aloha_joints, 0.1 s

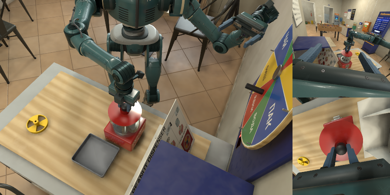R joints 94 7 -84 49 -91 98 -105, 592 -61 266, 0 0 -100, 54 84 0, 31. L joints 41 45 25 102 -73 89 -28, 445 344 512, 56 -82 -7, -83 -56 -8, 110. Torso joints 431. Base. Camera 1078 -46 1037, -56 8 -82, 5 100 6
[0.721, 0.790, 0.439, 1.775, -1.280, 1.545, -0.485, 1.00, 1.646, 0.120, -1.458, 0.861, -1.597, 1.709, -1.830, 0.28, 0.431, 0.000, 0.000, 0.000]

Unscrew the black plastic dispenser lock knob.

[0.721, 0.790, 0.440, 1.774, -1.279, 1.545, -0.486, 1.00, 1.648, 0.109, -1.461, 0.842, -1.587, 1.714, -2.319, 0.02, 0.431, 0.000, 0.000, 0.000]
